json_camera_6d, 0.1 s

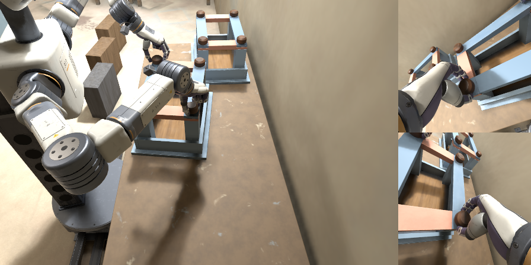R -26 -86 908, 1 69 73, 51 -63 59, 39, tips 15 21 124, 24 75 126, 6 74 125, -10 41 57, -21 40 52. L -178 -310 1118, 1 68 73, -100 3 -2, 39, tips 16 -20 124, 24 -74 125, 6 -74 125, -10 -40 58, -21 -40 53. Camera 821, -1 -68 -73
{"right": {"position": [-0.026, -0.086, 0.908], "rotation": [-0.860, -0.367, 0.356, 0.511, -0.627, 0.588], "gripper": 0.039, "thumb": [0.015, 0.021, 0.124], "index": [0.024, 0.075, 0.126], "middle": [0.006, 0.074, 0.125], "ring": [-0.010, 0.041, 0.057], "little": [-0.021, 0.040, 0.052]}, "left": {"position": [-0.178, -0.310, 1.118], "rotation": [0.039, 0.734, -0.679, -0.999, 0.034, -0.021], "gripper": 0.039, "thumb": [0.016, -0.020, 0.124], "index": [0.024, -0.074, 0.125], "middle": [0.006, -0.074, 0.125], "ring": [-0.010, -0.040, 0.058], "little": [-0.021, -0.040, 0.053]}}

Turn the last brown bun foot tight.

{"right": {"position": [-0.026, -0.086, 0.908], "rotation": [-0.607, -0.575, 0.548, 0.794, -0.445, 0.413], "gripper": 0.024, "thumb": [0.016, 0.030, 0.122], "index": [0.023, 0.068, 0.125], "middle": [0.006, 0.069, 0.123], "ring": [-0.010, 0.042, 0.057], "little": [-0.020, 0.040, 0.052]}, "left": {"position": [-0.177, -0.310, 1.119], "rotation": [-0.341, 0.687, -0.642, -0.940, -0.243, 0.239], "gripper": 0.024, "thumb": [0.015, -0.032, 0.122], "index": [0.024, -0.069, 0.124], "middle": [0.006, -0.068, 0.124], "ring": [-0.010, -0.040, 0.058], "little": [-0.021, -0.040, 0.052]}}
